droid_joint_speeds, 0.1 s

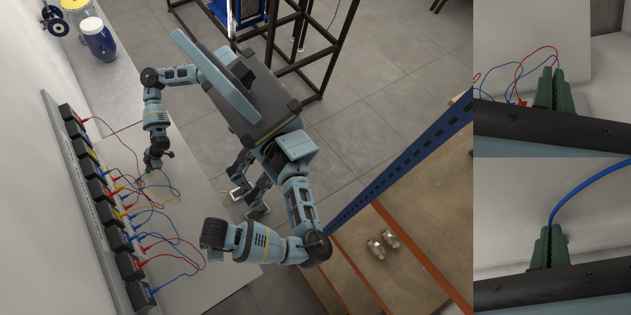R joints 96 42 -109 108 32 -61 88, 529 -201 808, 55 -1 -83, -1 100 -1, 2. L joints 128 70 -83 109 103 -106 16, 428 382 1140, 6 -3 -100, 42 91 -1, 3. Torso joints 454. Base. Camera 452 580 2128, -24 -41 -88, -86 51 -1

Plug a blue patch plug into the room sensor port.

[-0.08, 0.36, -0.12, 0.53, -0.20, 0.02, -0.11, 1.00, -0.04, 0.00, -0.02, 0.00, -0.02, 0.03, -0.01, 0.94, 0.010, 0.000, 0.000, 0.00]
